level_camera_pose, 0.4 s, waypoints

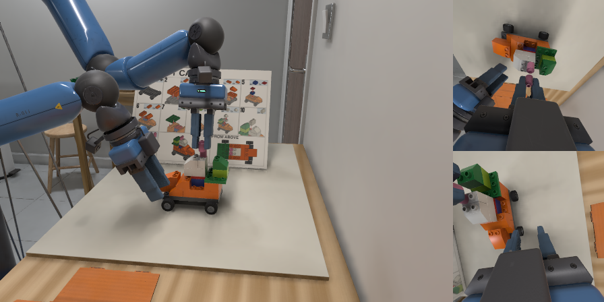R -137 313 596, 42 90 7, -10 12 -99, 38. L -50 232 648, -4 96 -29, 99 0 -12, 15. Base. Camera 396, 1 36 93, 100 -1 0
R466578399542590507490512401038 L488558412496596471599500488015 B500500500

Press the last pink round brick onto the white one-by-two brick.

L488562412497596471599500489000
